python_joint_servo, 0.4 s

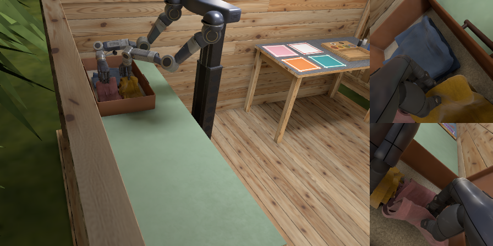R joints 23 44 -2 38 48 -93 -103, 552 -245 117, 3 18 -98, 17 97 18, 4, tips 16 28 124, 21 47 125, 4 47 126, -13 47 122, -28 49 110. L joints -30 51 -44 42 54 -64 -48, 403 -233 123, 2 13 -99, 18 97 14, 3, tips 15 -29 124, 21 -47 125, 4 -47 125, -13 -47 122, -28 -86 110. Torso joints 734. Base. Camera 1227 1592 1165, -49 -66 -58, -83 54 9
right.servo_j([0.393, 0.764, -0.033, 0.671, 0.831, -1.621, -1.804])
right.gripper.move(0.004)
right.move_thumb(0.016, 0.028, 0.124)
right.move_index(0.021, 0.047, 0.125)
right.move_middle(0.004, 0.047, 0.126)
right.move_ring(-0.013, 0.047, 0.122)
right.move_little(-0.028, 0.049, 0.110)
left.servo_j([-0.527, 0.893, -0.767, 0.734, 0.950, -1.120, -0.844])
left.gripper.move(0.003)
left.move_thumb(0.015, -0.029, 0.124)
left.move_index(0.021, -0.047, 0.125)
left.move_middle(0.004, -0.047, 0.125)
left.move_ring(-0.013, -0.047, 0.122)
left.move_little(-0.028, -0.086, 0.110)
torso.move(0.734)
base.move(0.000, 0.000, 0.000)

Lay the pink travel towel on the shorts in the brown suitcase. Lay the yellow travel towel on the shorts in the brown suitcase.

right.servo_j([0.429, 0.805, -0.027, 0.510, 0.832, -1.573, -1.919])
right.gripper.move(0.000)
right.move_thumb(0.021, 0.072, 0.101)
right.move_index(0.017, 0.023, 0.111)
right.move_middle(0.005, 0.034, 0.118)
right.move_little(-0.027, 0.049, 0.109)
left.servo_j([-0.618, 0.920, -0.741, 0.565, 0.983, -1.024, -0.908])
left.gripper.move(0.000)
left.move_thumb(0.020, -0.072, 0.101)
left.move_index(0.017, -0.023, 0.110)
left.move_middle(0.005, -0.033, 0.117)
left.move_ring(-0.012, -0.047, 0.121)
left.move_little(-0.028, -0.087, 0.110)
